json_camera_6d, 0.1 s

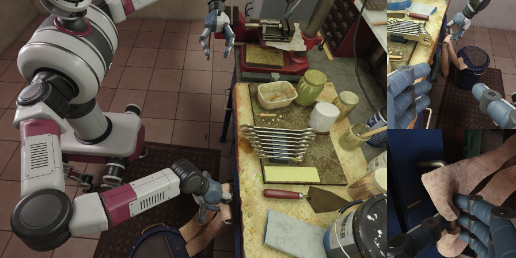R 96 249 754, 50 53 69, -86 22 45, 3, tips 0 -10 144, 23 9 146, 0 11 147, -23 10 146. L 88 -289 818, 0 100 -8, -100 0 0, 52, tips 0 35 145, 23 -34 147, 0 -34 147, -23 -34 147. Camera 1538, 0 -56 -83
{"right": {"position": [0.096, 0.249, 0.754], "rotation": [-0.087, 0.821, -0.564, -0.863, 0.221, 0.454], "gripper": 0.003, "thumb": [0.000, -0.010, 0.144], "index": [0.023, 0.009, 0.146], "middle": [0.000, 0.011, 0.147], "ring": [-0.023, 0.010, 0.146]}, "left": {"position": [0.088, -0.289, 0.818], "rotation": [0.000, -0.078, -0.997, -1.000, 0.003, 0.000], "gripper": 0.052, "thumb": [0.000, 0.035, 0.145], "index": [0.023, -0.034, 0.147], "middle": [0.000, -0.034, 0.147], "ring": [-0.023, -0.034, 0.147]}}

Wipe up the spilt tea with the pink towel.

{"right": {"position": [0.094, 0.244, 0.747], "rotation": [-0.086, 0.821, -0.564, -0.863, 0.221, 0.454], "gripper": 0.000, "thumb": [0.000, -0.001, 0.140], "index": [0.023, 0.003, 0.144], "middle": [0.000, 0.003, 0.143], "ring": [-0.023, 0.003, 0.144]}, "left": {"position": [0.087, -0.276, 0.810], "rotation": [0.002, -0.079, -0.997, -1.000, 0.003, -0.002], "gripper": 0.052, "thumb": [0.000, 0.035, 0.145], "index": [0.023, -0.035, 0.146], "middle": [0.000, -0.035, 0.146], "ring": [-0.023, -0.035, 0.146]}}
